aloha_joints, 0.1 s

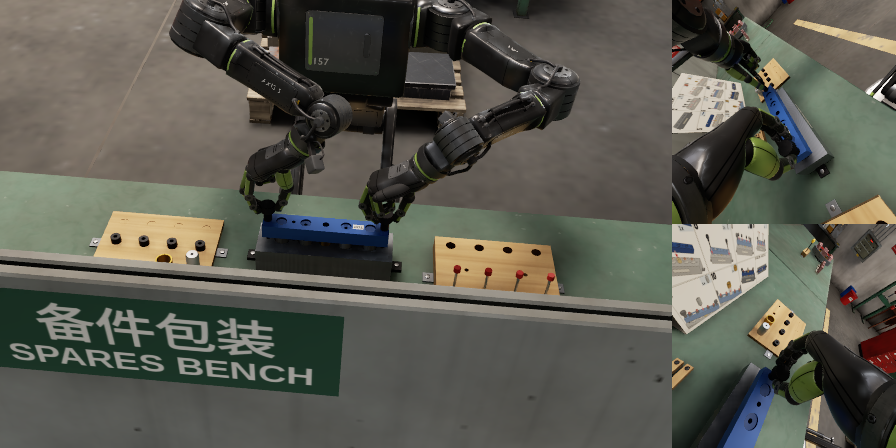R joints 112 8 -114 79 98 -107 150, 504 -103 939, 0 -1 -100, 6 -100 1, 21, tips 15 29 124, 24 65 125, 7 65 125, -10 43 56, -22 42 51. L joints 92 39 -86 83 120 -73 -53, 504 117 938, 1 0 -100, 7 100 0, 20, tips 17 -30 124, 24 -65 126, 6 -64 125, -10 -43 56, -22 -42 51. Torso joints 333. Base. Camera 1546 74 1869, -73 -3 -68, -8 100 4
[1.614, 0.688, -1.493, 1.445, 2.088, -1.267, -0.931, 0.20, 0.017, -0.030, 0.124, 0.024, -0.065, 0.126, 0.006, -0.064, 0.125, -0.010, -0.043, 0.056, -0.022, -0.042, 0.051, 1.956, 0.139, -1.994, 1.387, 1.703, -1.876, 2.610, 0.22, 0.015, 0.029, 0.124, 0.024, 0.065, 0.125, 0.007, 0.065, 0.125, -0.010, 0.043, 0.056, -0.022, 0.042, 0.051, 0.333, 0.000, 0.000, 0.000]

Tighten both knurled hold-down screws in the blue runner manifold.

[1.594, 0.607, -1.463, 1.305, 2.151, -1.434, -1.169, 0.05, 0.014, -0.047, 0.118, 0.022, -0.055, 0.123, 0.006, -0.055, 0.121, -0.011, -0.043, 0.056, -0.021, -0.042, 0.051, 1.958, 0.088, -2.040, 1.264, 1.832, -1.906, 2.737, 0.06, 0.018, 0.051, 0.116, 0.022, 0.052, 0.121, 0.006, 0.054, 0.120, -0.010, 0.044, 0.056, -0.021, 0.041, 0.051, 0.333, 0.000, 0.000, 0.000]
